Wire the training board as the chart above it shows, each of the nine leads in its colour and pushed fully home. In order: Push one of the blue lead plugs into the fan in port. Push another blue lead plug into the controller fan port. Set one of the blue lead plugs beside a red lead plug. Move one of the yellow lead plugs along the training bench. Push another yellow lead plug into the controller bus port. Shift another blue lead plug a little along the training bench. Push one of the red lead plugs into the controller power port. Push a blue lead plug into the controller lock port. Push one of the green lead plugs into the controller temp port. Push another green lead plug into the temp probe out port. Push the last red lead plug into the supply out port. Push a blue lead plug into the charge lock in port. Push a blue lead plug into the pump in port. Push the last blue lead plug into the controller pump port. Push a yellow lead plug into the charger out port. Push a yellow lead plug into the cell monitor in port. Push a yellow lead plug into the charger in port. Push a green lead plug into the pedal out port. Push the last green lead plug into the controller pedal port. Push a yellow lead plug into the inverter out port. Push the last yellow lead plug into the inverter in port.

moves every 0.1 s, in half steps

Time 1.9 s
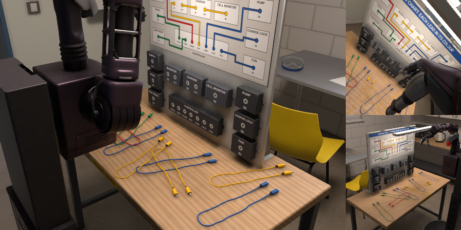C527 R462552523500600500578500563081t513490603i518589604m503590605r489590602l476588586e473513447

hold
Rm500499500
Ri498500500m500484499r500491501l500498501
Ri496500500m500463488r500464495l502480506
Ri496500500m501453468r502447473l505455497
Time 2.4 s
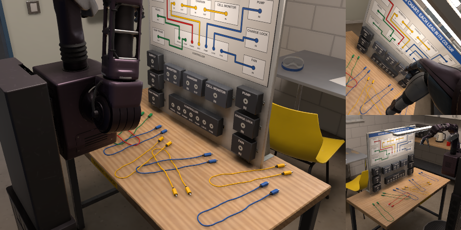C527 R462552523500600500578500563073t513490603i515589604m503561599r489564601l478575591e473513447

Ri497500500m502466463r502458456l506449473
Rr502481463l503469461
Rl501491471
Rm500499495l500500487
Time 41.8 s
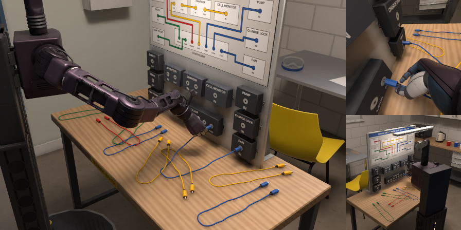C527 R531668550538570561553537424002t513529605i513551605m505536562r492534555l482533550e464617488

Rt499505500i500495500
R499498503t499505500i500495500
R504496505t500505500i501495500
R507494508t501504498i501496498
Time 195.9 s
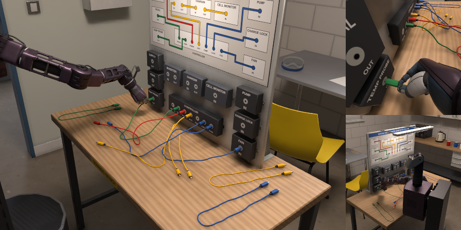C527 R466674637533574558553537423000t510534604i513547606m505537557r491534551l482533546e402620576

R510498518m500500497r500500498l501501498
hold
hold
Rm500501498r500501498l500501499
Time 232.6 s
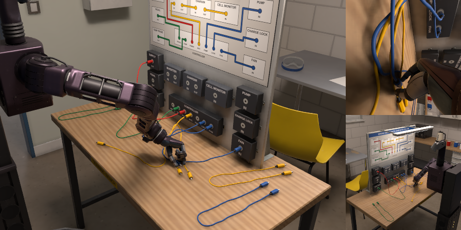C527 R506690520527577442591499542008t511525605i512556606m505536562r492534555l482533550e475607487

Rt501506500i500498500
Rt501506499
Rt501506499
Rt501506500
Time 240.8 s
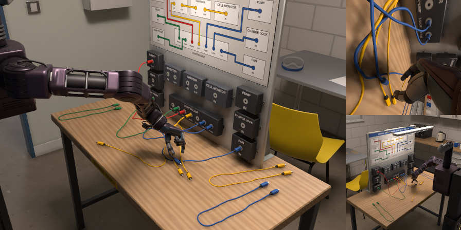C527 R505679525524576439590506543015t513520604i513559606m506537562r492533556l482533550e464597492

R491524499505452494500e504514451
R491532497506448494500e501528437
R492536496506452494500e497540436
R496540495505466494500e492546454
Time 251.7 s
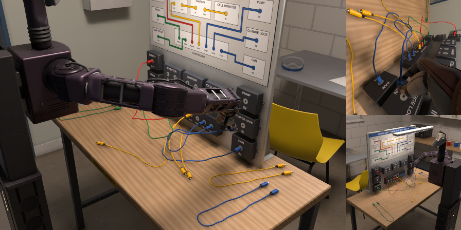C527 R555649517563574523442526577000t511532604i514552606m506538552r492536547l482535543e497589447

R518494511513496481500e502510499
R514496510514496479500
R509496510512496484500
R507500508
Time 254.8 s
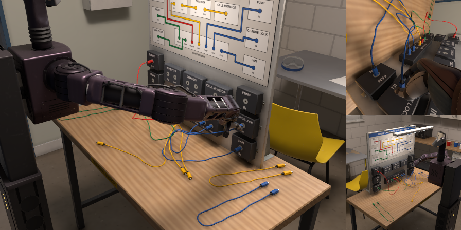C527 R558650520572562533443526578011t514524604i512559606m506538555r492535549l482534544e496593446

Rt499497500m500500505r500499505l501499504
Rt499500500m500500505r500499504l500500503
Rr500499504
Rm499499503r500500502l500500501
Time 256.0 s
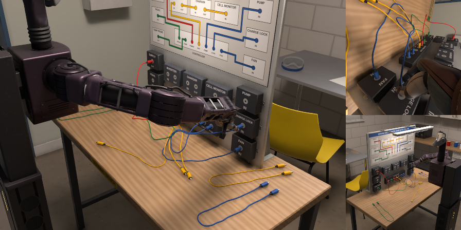C527 R556650518572562533442526578000t513530604i514547606m506537562r492534556l482533550e495592444

Rt500505500
hold
Rt500502499i500497499
Rt500506498i501492498m500500498r500500498l500500499
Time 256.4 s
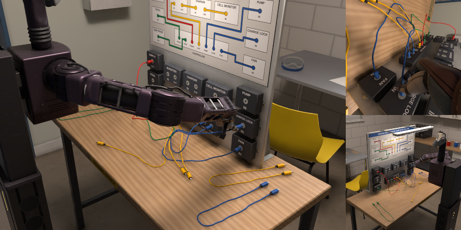C527 R557650518572562533443526578000t513533605i513550605m506537562r492534556l482533550e495592444

Rt500506497m500500497l500500498
Ri501493498r500500497
Rt500504498m500500497l501500498
R499496503r500500498l501500498
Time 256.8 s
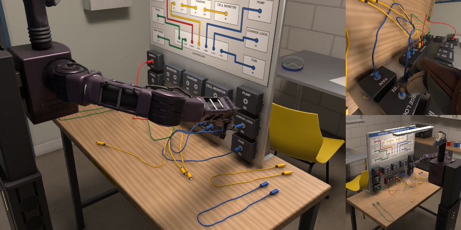C527 R557650518572562533443526578000t513537603i514544604m506537559r492534553l483533548e495592444

R503492503m500500497r500500498e504492507
R506490506r500500498l500500498
R509492508t500504499i501495498m500500497r500500498l500500498
R511496509t500506498i501494498r500500498
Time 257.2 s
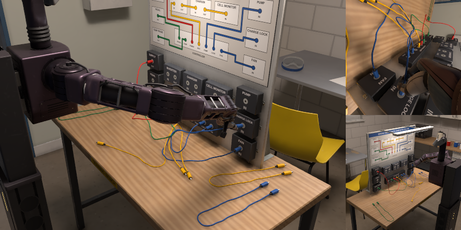C527 R557649518571562533442526577000t514536603i514544604m506537555r492533550l482533545e496591445

R514496512t500508497i501493497m500500498r500500498l500501498
R517496514t500510496i501491496m500501498r500501498
R522496516t501512495i502490495
Rt501514494i502488495l500501499
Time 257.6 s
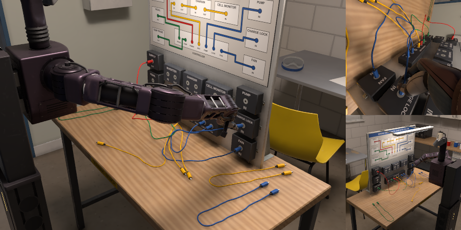C527 R557649518571562533442526577000t515536603i516543603m506538553r492534548l482534544e496592446

R522498516r499501499
hold
Rr500501499
Rr500501499
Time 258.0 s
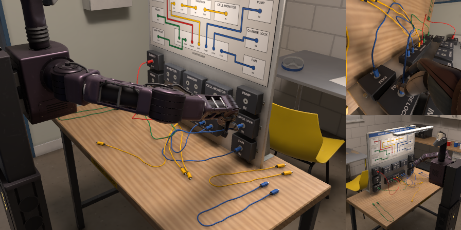C527 R558649518571563532442526577000t516536603i517543604m506538553r492535547l482535543e496592447

hold
Rr500501500
R515496516
R514494519
hold
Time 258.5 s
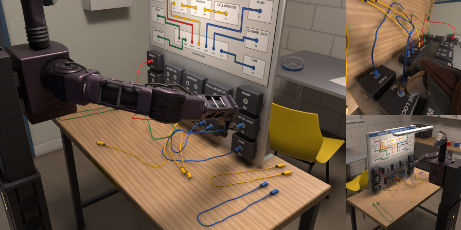C527 R558649519571563532442526577000t516536603i517543604m506538553r492536547l482535543e497592447

R515498516
hold
R516500518
R514498519
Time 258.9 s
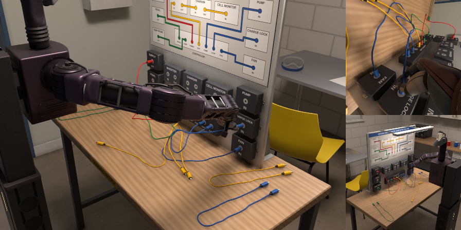C527 R558649519571562532442526577000t516536603i517543604m506538553r492536547l482535543e497592447

R512496519
hold
R510494513
R512494513
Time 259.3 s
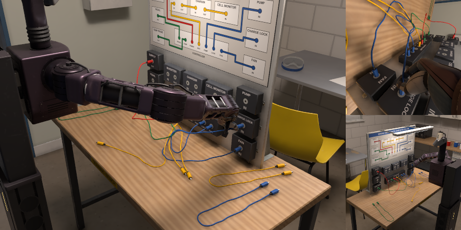C527 R558649519571562532442526577000t517538602i517543604m506538553r492536547l482535543e497592447

hold
Rt496498502i497500501m500499509r500498508l500498507
hold
Rt496497501i497501500
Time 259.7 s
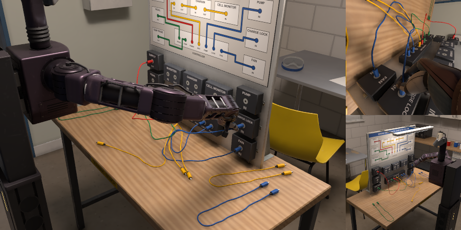C527 R558650519571563532442526577000t517536604i516542604m506537560r492534553l482533548e497592447

R513492515t497508497i500494498m500500501r500500501l501500500
Rt498516493i501488494m500500497r500500497l501500498
Rt499518492i502487494r500500498
R508494512t498515494i500490495m500500499
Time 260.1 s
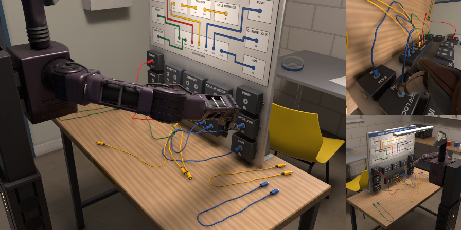C527 R558649519571563532442526577000t517534604i516541604m506537559r492534553l482533548e497592447

R502498508t496502498i499499499m500500501r500500501l500500501
R501496504t496490500i498514501m500500503r500500502
R499496503t497486500i498517502
R488494495i497519502r500500502l500500501
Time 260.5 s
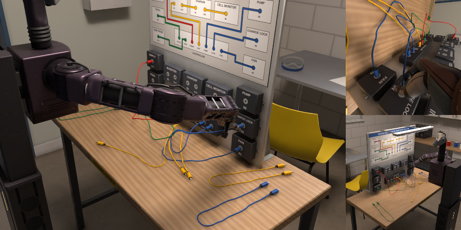C527 R558650519571562532442526577003t514527604i514548604m506537561r492534554l482533549e496592446

R472490484t499493500i497517501l500500501
R452488467i499507500l500500501
R437484453i500499500
R429484447i501496500
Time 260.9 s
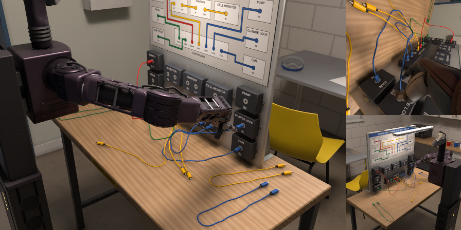C527 R551648513572561532443526578017t513520604i512562605m506537562r492534556l482533550e491590437

R425484448
R431486452
R439488458
R458490471
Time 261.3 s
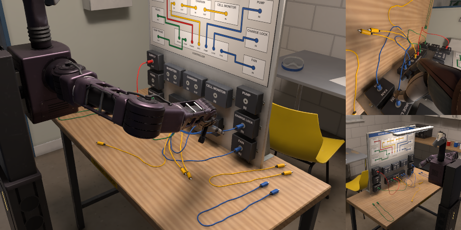C527 R537645503572561532443526578016t513520604i513559605m506537562r492534556l482533550e481590423

hold
hold
hold
R499500503
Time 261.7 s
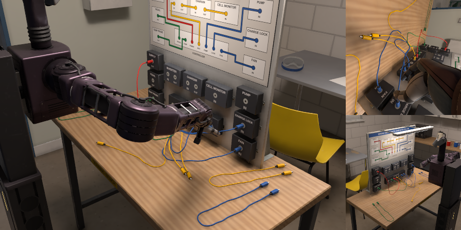C527 R535644502572562533443526578016t513520604i513559605m506537562r492534556l482533550e479590421

hold
B502500494
B506501480
B512502463
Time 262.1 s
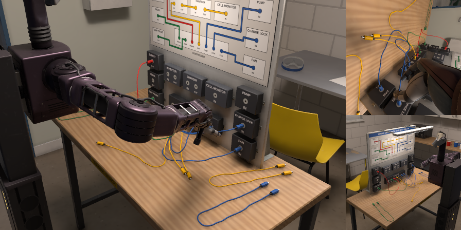C527 R536644498573562531445526579016t513520604i513559605m506537562r492534556l482533550e478590420

B517502449
B521502440
B520502440
B517501448
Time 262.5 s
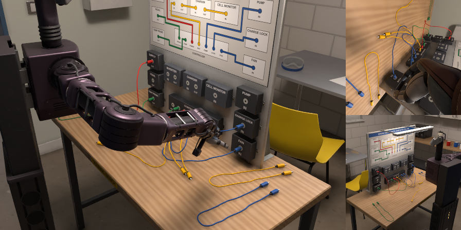C527 R540644480577562518458526587016t513520604i513559605m506537562r492534556l482533550e470590411

B513501462
B506501481
hold
hold
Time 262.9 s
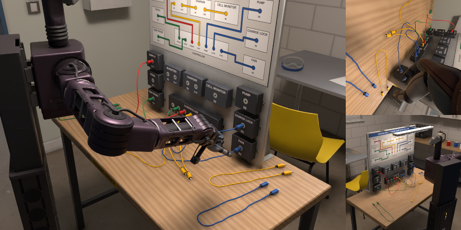C527 R541645471578562513465526590016t513520604i513559605m506537562r492534556l482533550e465590408

R496498501
hold
hold
hold
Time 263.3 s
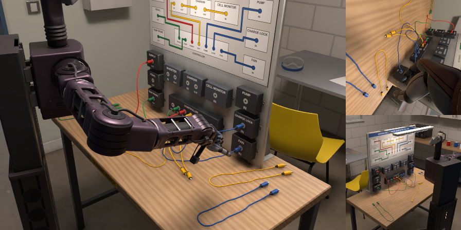C527 R540644471578562513465526590016t513520604i513559605m506537562r492534556l482533550e465590408

hold
R501500504498514507500
R506502505496528514500
R509504508496542520500
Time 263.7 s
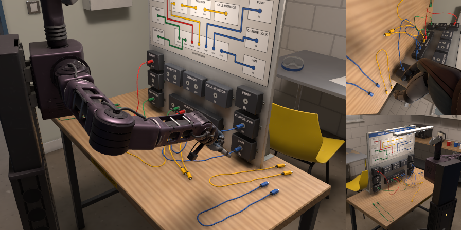C527 R541645471575566503474526593016t513520604i513559605m506537562r492534556l482533550e467590408

R511506507494550523500
R513506507496556526500
R514506506498558528500
R516506503502558527500
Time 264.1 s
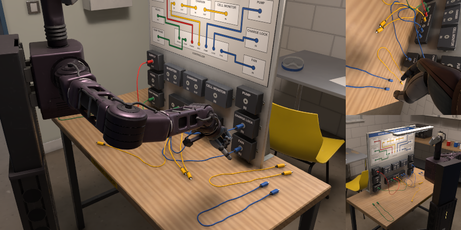C527 R543647471558578476505526597016t513520604i513559605m506537562r492534556l482533550e473589413

R514506504504558526500
R514506504506558527500
R514506504508556527500
R515506502510556526500
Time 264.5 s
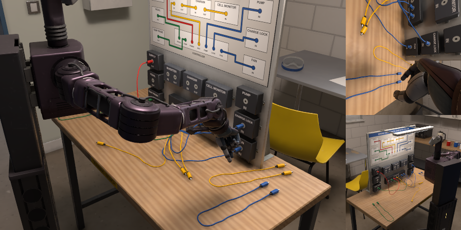C527 R546649471530588463537525590016t513520604i513559605m506537562r492534556l482533550e480588418

R515506500512556524500e529492527
R515508500513556523500
R515508500515556521500
R514508498519556519500
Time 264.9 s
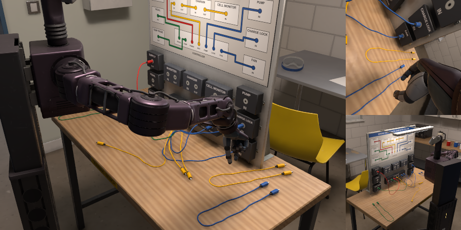C527 R548651470502594465564525572016t513520604i513559605m506537562r492534556l482533550e485588423

R516506497521556519500
R513508496522556516500
R513508496521556514500
R511508495523556514500
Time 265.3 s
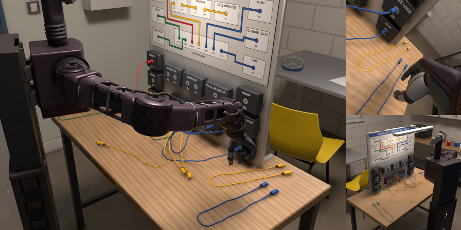C527 R550653470480597483585525547016t513520604i513559605m506537562r492534556l482533550e487589426

R511506495524556511500
R511508495526556509500e496502495
R510510493527556506500e493498492
R508508493526556504500e491506490
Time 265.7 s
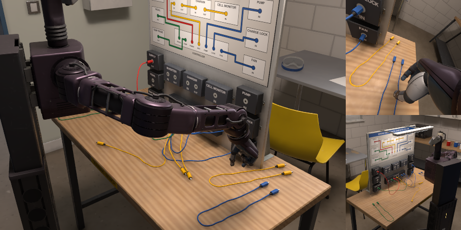C527 R553654469473596511595525516016t513520604i513559605m506537562r492534556l482533550e487590426

R506508494526556502500e487506485
R507510496527556500500
R507508496528556495500
R505508494527556494500
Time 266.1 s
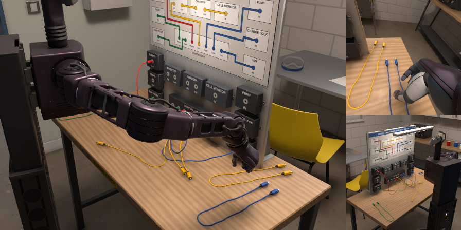C527 R555656469482591537596525484016t513520604i513559605m506537562r492534556l482533550e485591423

R505510494527556494500
R505510496527556492500
R506510498526558490500
R504512499523558487500
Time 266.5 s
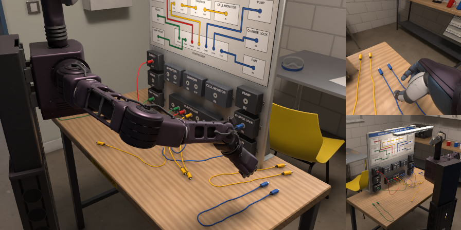C527 R557658468506583555585525453016t513520604i513559605m506537562r492534556l482533550e481593420

R507518502522556483500
R522538516515548481500
R540560534506538477500
R554576546495522478500
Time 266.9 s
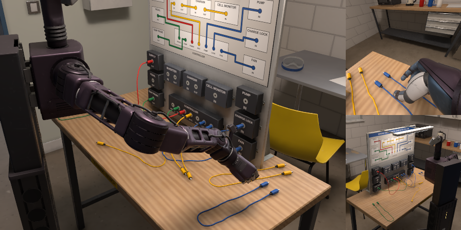C527 R563667472533576556571519432016t513520604i513559605m506537562r492534556l482533550e484599423

R557578549490510482500
R549570543490504487500e543552579
R538554534491502490500
R521528519494500494500
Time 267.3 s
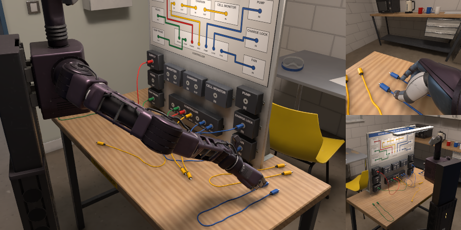C527 R572679480540576551571509430016t513520604i513559605m506537562r492534556l482533550e492609437

hold
hold
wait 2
R499498503
hold
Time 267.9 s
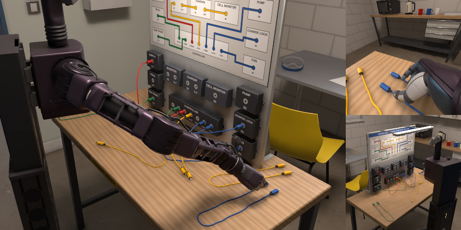C527 R573680480541576550571508430016t513520604i513559605m506537562r492534556l482533550e493610439

R501498502
hold
hold
hold
R509506514497498497500
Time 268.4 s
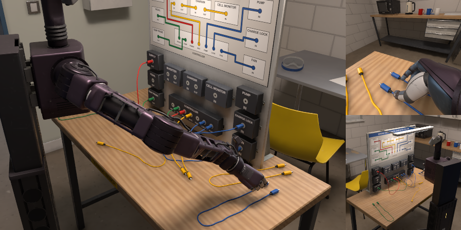C527 R573680480541576550571508430016t513520604i513559605m506537562r492534556l482533550e493610439

R521516527494498494500
R531530539493498492500
R533538540493496492500
R526538530494498494500
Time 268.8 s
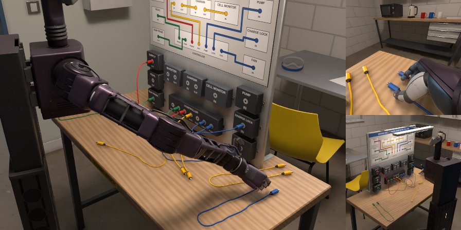C527 R579685486543576548572502431016t513520604i513559605m506537562r492534556l482533550e496616449

R514532517
R504518507
hold
R497500499
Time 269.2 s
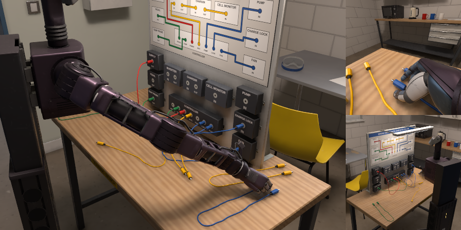C527 R581690488544577547573500431016t513520604i513559605m506537562r492534556l482533550e496620455

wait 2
R498498501
Rt500505500i500496500
hold
Ri500496500
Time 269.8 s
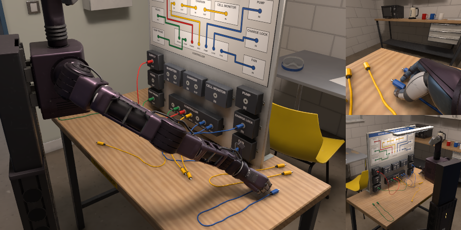C527 R581690488544577547572500431011t513523604i513556605m506537562r492534556l482533550e496620455

Rt499504500i500496500
Rt499504500i500496500
Rt499504500i500496500
Rt499505500i500496500
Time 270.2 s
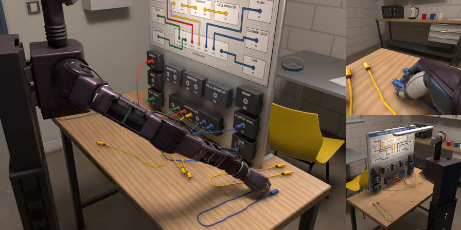C527 R581690488544577547572500431006t513526605i513553605m506537562r492534556l482533550e496620455

Rt500504499i501496499
Rt501511496i502489496m500500498r500500498l500500499
Rt501518493i503482493m500500497l501500498
Rt501513496i502488496r500500497
